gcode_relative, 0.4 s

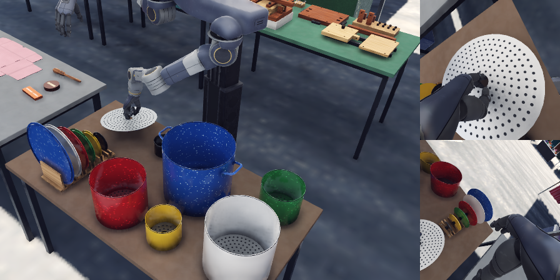R 403 -404 576, -12 -8 -99, 81 57 -14, 96, tips 15 -12 123, 21 106 124, 4 106 125, -13 107 122, -28 104 102. L 220 -224 126, -18 47 -86, -47 73 50, 26, tips 23 -76 100, 25 -125 114, 4 -109 124, -10 -38 59, -21 -37 54. Base. Camera 1007 1223 1345, -50 -58 -64, -78 62 5

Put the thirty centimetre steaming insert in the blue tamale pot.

T1 G91 G1 X0.3 Y0.1 Z0.1
T2 G91 G1 X18.1 Y40.4 Z70.7 A-0.4 B0.1 C2.4 S30.4
T2 M100 (index) -2.9 -7.1 -6.0
T2 M100 (middle) -1.0 -0.6 2.7
